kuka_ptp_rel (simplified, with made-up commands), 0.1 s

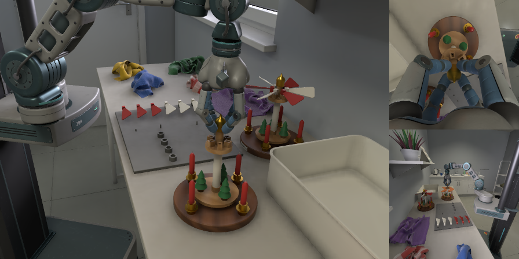R joints 56 -54 35 65 2 81 -143, 616 -164 230, -1 0 -100, -75 66 1, 21, tips 0 -20 157, 20 0 157, 0 20 157, -20 0 158. Torso joints 581. Base. Camera 683 -854 563, -16 88 -45, 98 19 3

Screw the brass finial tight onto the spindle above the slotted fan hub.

PTP_REL {A1 0.86, A2 -0.81, A3 0.77, A4 -0.94, A5 -1.22, A6 0.26, A7 12.20}
GRIP(5.2)
SET_torso({t1 1.1})
